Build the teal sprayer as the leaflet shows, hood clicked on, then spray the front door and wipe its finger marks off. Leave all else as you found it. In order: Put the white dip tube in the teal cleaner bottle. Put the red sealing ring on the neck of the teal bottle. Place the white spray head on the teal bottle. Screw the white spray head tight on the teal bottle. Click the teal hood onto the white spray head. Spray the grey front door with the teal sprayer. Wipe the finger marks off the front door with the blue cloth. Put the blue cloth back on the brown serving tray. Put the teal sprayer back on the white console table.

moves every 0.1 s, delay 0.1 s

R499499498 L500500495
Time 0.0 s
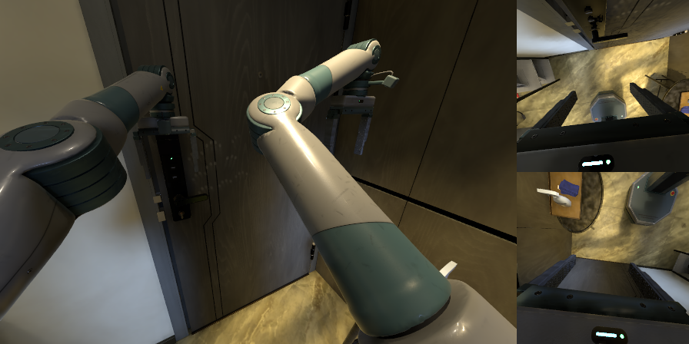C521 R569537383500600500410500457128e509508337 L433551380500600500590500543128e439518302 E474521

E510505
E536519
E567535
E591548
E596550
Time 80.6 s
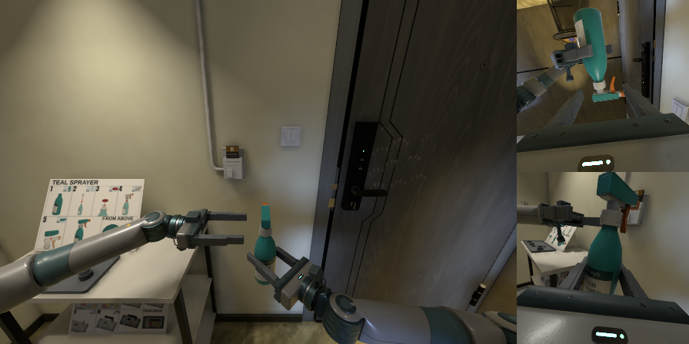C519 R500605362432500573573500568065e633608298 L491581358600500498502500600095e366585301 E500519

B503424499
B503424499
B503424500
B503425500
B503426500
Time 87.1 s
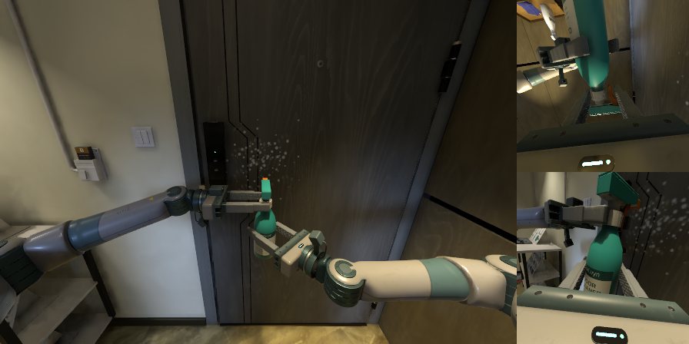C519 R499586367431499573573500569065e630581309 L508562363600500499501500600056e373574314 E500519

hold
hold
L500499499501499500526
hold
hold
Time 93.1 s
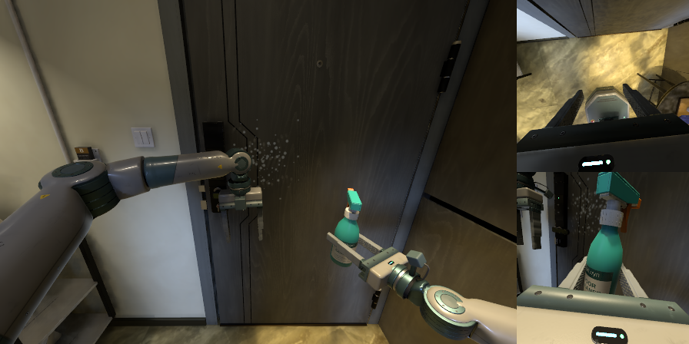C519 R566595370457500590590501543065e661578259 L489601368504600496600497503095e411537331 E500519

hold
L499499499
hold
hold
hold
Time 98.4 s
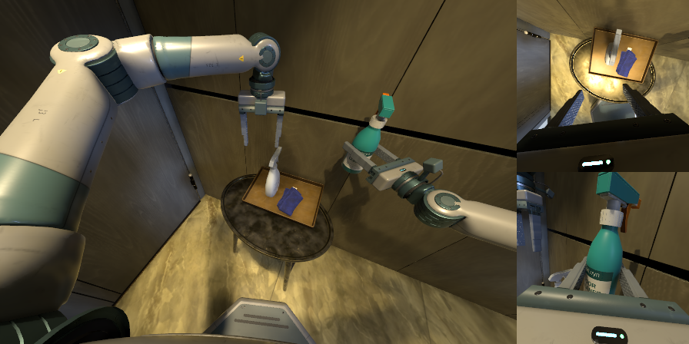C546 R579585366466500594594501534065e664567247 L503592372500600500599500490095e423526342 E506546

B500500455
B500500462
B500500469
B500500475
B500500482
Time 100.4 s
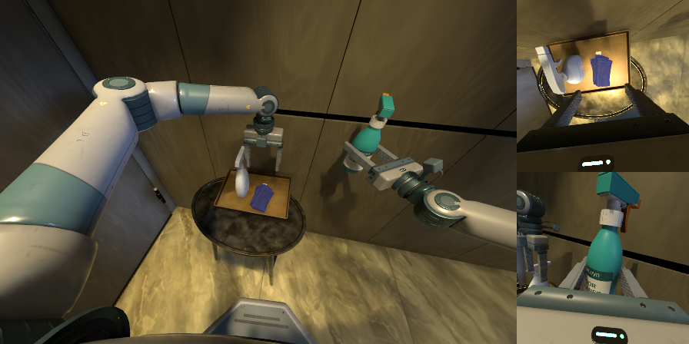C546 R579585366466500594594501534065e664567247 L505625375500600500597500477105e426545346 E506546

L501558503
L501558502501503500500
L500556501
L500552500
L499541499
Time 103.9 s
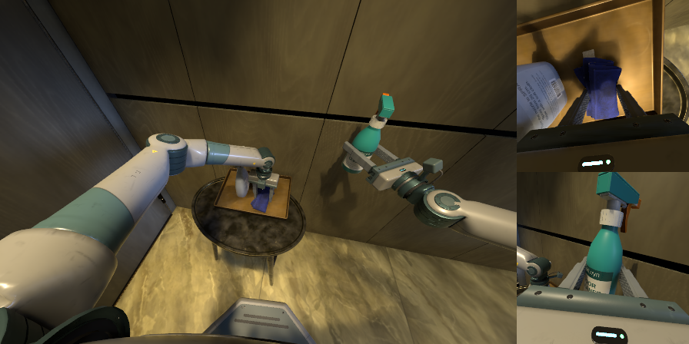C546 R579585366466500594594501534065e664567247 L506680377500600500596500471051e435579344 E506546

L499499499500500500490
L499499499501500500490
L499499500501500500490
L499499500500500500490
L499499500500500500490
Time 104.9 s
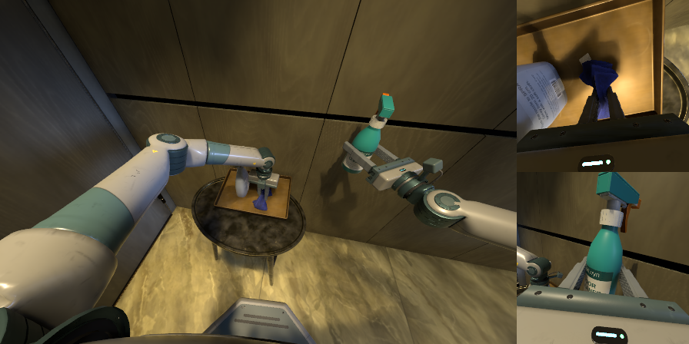C546 R579585366466500594594501534065e664567247 L506680377500600500596500471019e435579344 E506546

L499499499500500500491
L500499499500500499491
L500499499500500499492
hold
hold
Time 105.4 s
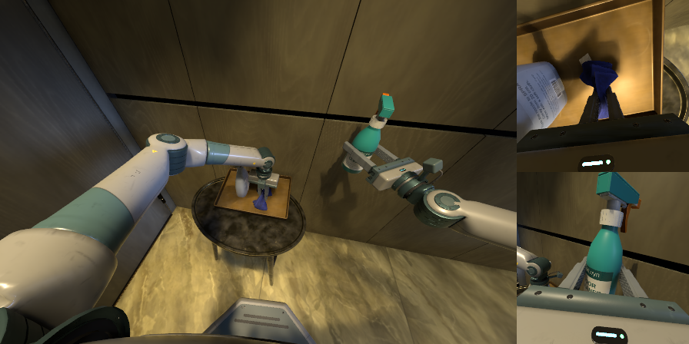C546 R579585366466500594594501534065e664567247 L506680377500600500596500471017e435579344 E506546

hold
hold
hold
hold
L499497500
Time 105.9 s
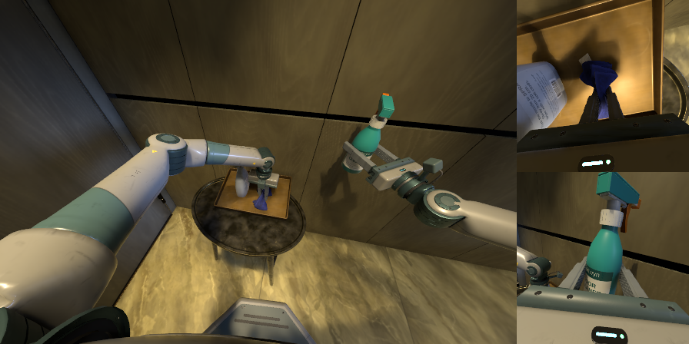C546 R579585366466500594594501534065e664567247 L506680377500600500596500471017e435579344 E506546

L499487500
L499475500
L499465499501500500500
L498460498e495475505
L497454499502500500500e492468505
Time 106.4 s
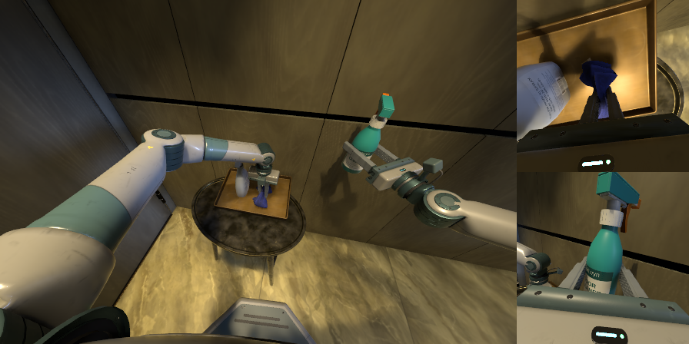C546 R579585366466500594594501534065e664567247 L506671377500600501596500471017e432572345 E506546

L496448500503500499500e488466504
L494442501505499499500
L493437501507499498500
L492434501508499498500
L492433501508499498500
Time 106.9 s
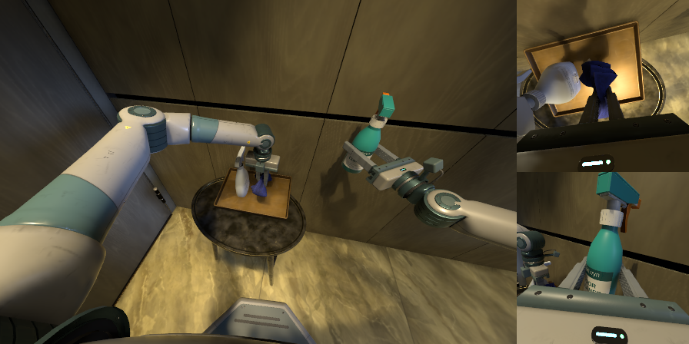C546 R579585366466500594594501534065e664567247 L504646378502600509596501472017e424555346 E506546

L492433501508498499500
L492433501509498499500
L491433502511498498500
L489434502513498497500
L487436503516497497500e478462488
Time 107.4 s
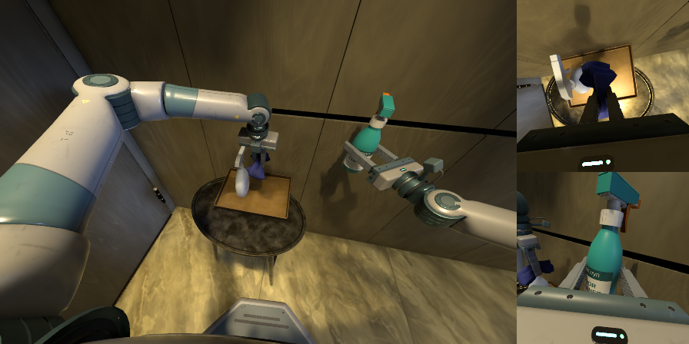C546 R579585366466500594594501534065e664567247 L501620379504598522597502474017e417540344 E506546

L485441503519496496500e478466487
L485448503521496496500e478471487
L485455503522496496500
L485458504522496496500
L484460504522496495500
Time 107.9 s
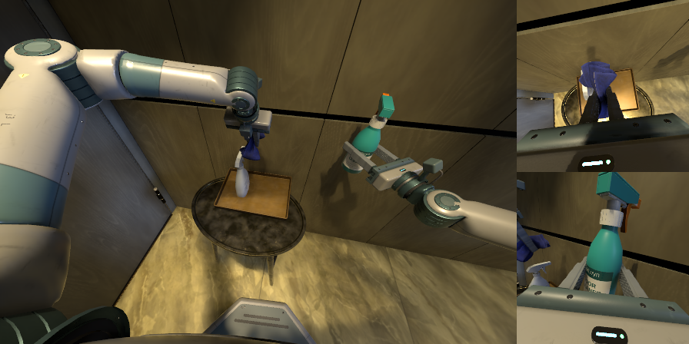C546 R579585366466500594594501534065e664567247 L496595381508587549598503480017e406526338 E506546

L484459504522496495500
L484460503522496496500
L485460502522496496500
L486463502520496496500
L488469501517497497500
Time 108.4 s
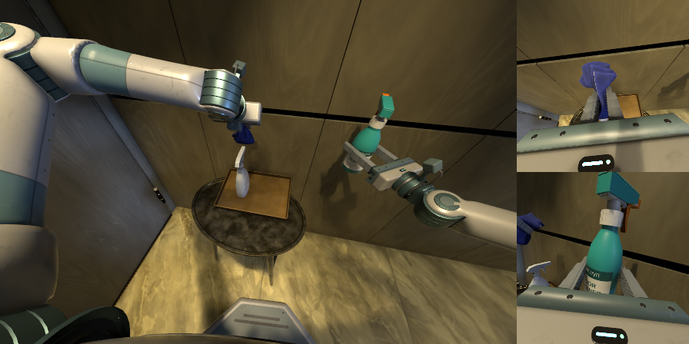C546 R579585366466500594594501534065e664567247 L489577383509565576599501486016e399521334 E506546

L490477501512498498500
L494487500507498499500
L497494499503499499500
hold
hold
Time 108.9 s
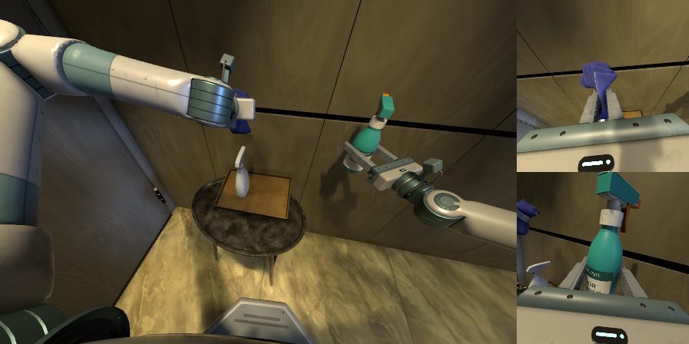C546 R579585366466500594594501534065e664567247 L486568383509550586599500489016e396520332 E506546

hold
hold
hold
L498500500500499500500
hold
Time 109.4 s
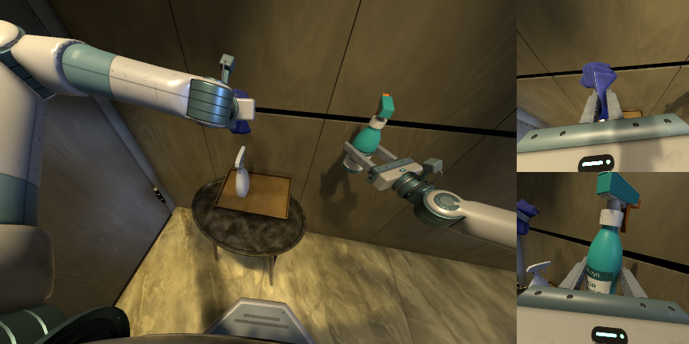C546 R579585366466500594594501534065e664567247 L486568383509550586599500489016e396520332 E506546

L498500499
hold
hold
hold
E499492
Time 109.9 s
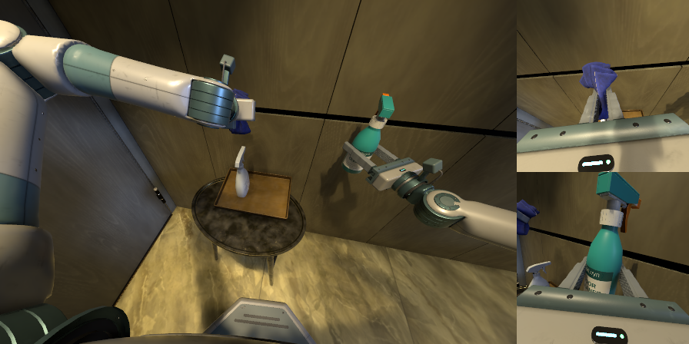C546 R579585366466500594594501534065e664567247 L486568383509550586599500490016e396520332 E506546

E494468
E487437
E481412
E480408
E484426
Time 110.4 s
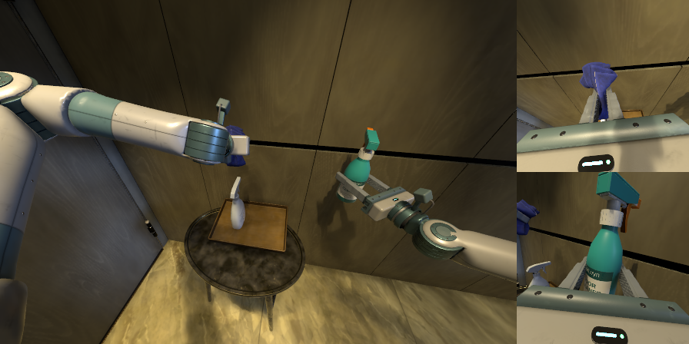C534 R573589367462500592592501538065e663572252 L479573380505550586600500494016e392524326 E503534

hold
hold
hold
hold
hold
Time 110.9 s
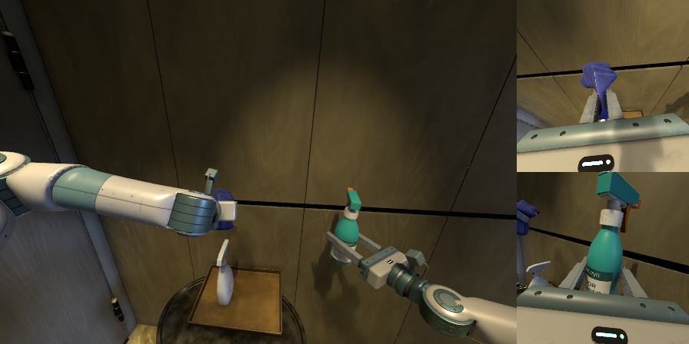C519 R565595370457500590590501543065e661578260 L471578378500550586600500499016e386530318 E500519

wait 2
B500500501
B500500505
B500500513
B500500520
B500500527
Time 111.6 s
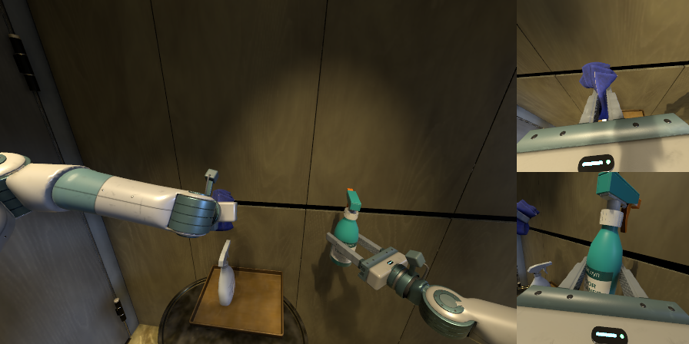C519 R565595370457500590590501543065e661578261 L470578378500550586600500499016e385530317 E500519

B500500534
B500500541
B500501547
B501501553
B501500559
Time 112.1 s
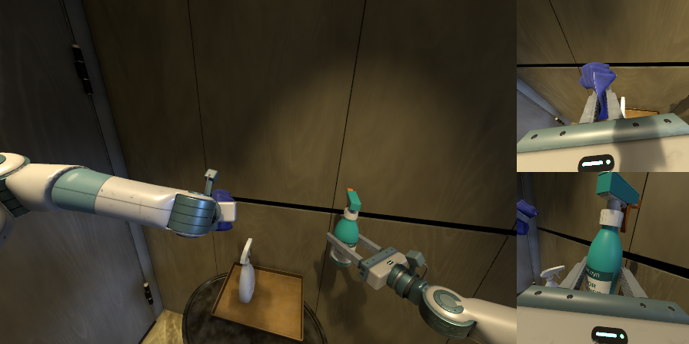C519 R565595370457500590590501543065e660578263 L470578378500550586600500499016e384530316 E500519

B500500564
B500501569
B500501573
B500501576
B500500579
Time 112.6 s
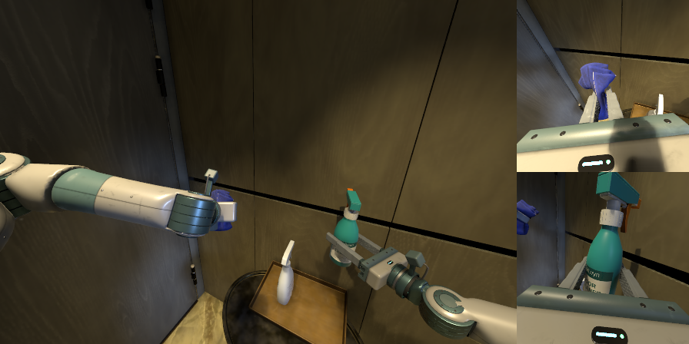C519 R565595370457500590590501543065e660578265 L470578378501550586600500499016e383530315 E500519

B501500581
B500501583
B500501584
B500501585
B501500585
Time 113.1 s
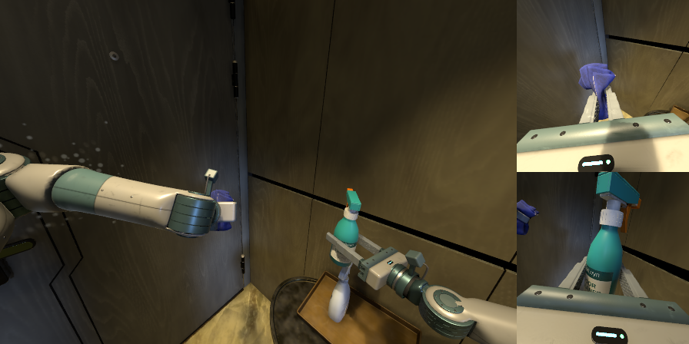C519 R565595370457500590590501543065e660578265 L470578378501550586600500499016e383530314 E500519

B500500584
B500501582
B500501580
B501501577
B500500574
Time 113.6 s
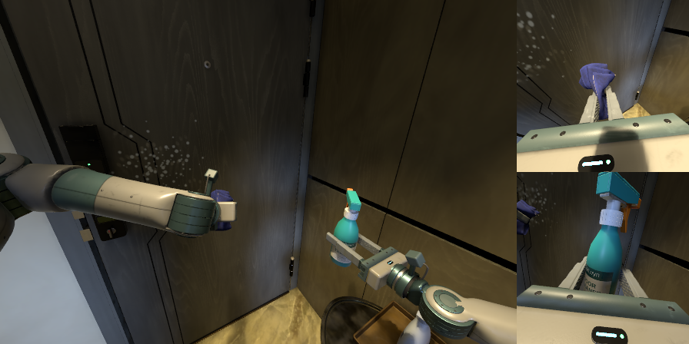C519 R565595370457500590590501543065e660578264 L471578378501550586600500499016e383530315 E500519

B500500570
B500500566
B501501561
B500501556
B500500550
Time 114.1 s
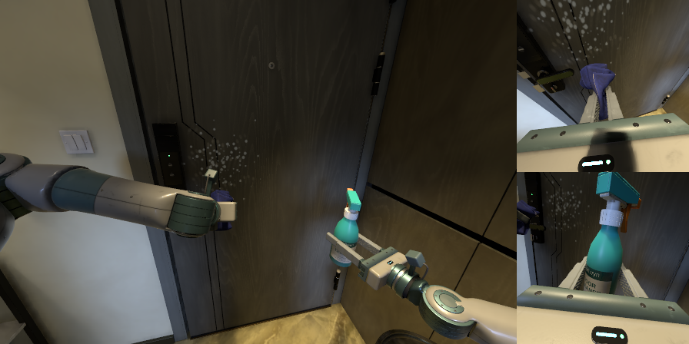C519 R565595370457500590590501543065e661578260 L471578378501550586600500499015e386530318 E500519

B500500544
B501500537
B500500530
B500500524
B500501517
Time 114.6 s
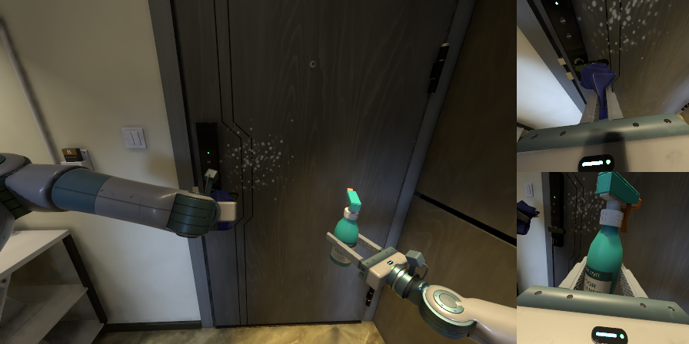C519 R565595370457500590590501543065e661578261 L471578378501550586600500499015e386530317 E500519

B500500509
hold
hold
hold
hold
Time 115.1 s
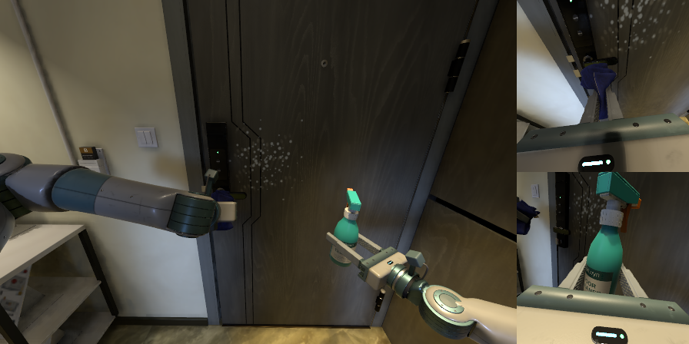C519 R565595370457500590590501543065e661578260 L471578378501550586600500499015e386530318 E500519

hold
hold
hold
L504489506
L508477514
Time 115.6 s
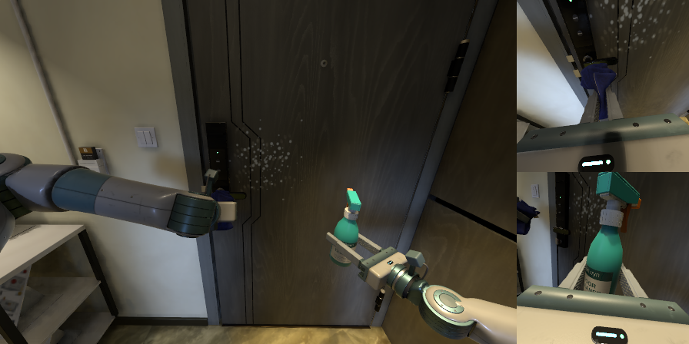C519 R565595370457500590590501543065e661578260 L471578378501550586600500499015e387530318 E500519

L514464523
L517456529
L520450533
L520449534
L520448534
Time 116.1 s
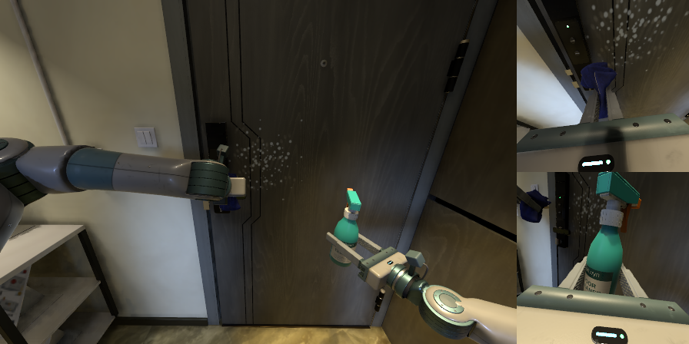C519 R565595370457500590590501543065e661578260 L478561390500551586600500499015e395521319 E500519

L520448534
L520448534
L520449534
L520448534502501499500
L520448534
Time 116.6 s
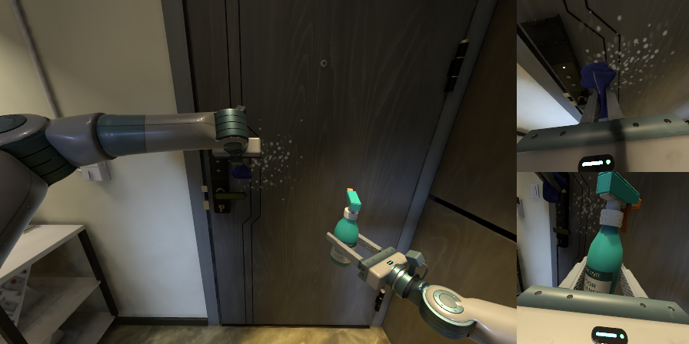C519 R565595370457500590590501543065e661578260 L487541404500551586600500499015e406514320 E500519

L519450533
L518454531
L513465528
L508477524
L503487521
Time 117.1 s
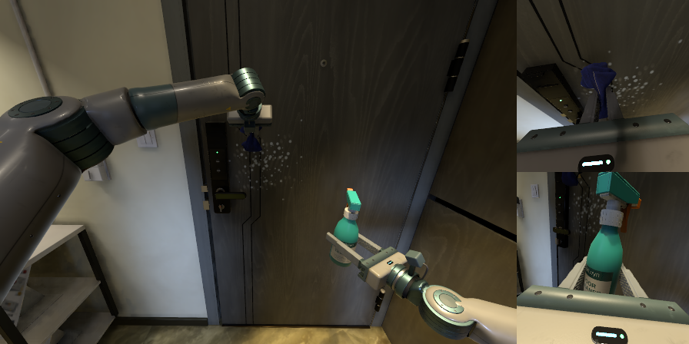C519 R565595370457500590590501543065e661578260 L496520421502551586600500498015e424508322 E500519

L501492520
L500496520
L500498519
L499499519
L498498517
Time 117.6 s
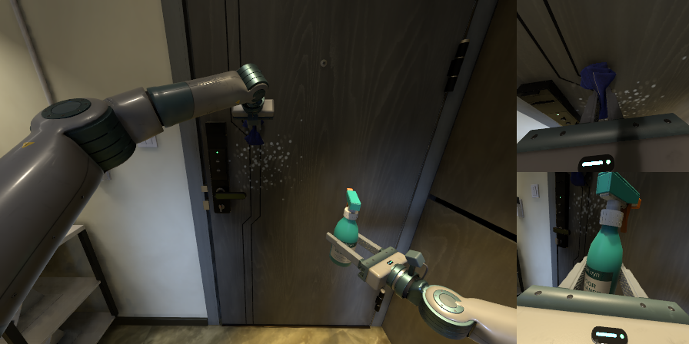C519 R565595370457500590590501543065e661578260 L497517429502550586600500498015e430509323 E500519

L498498511
hold
hold
hold
L484500502
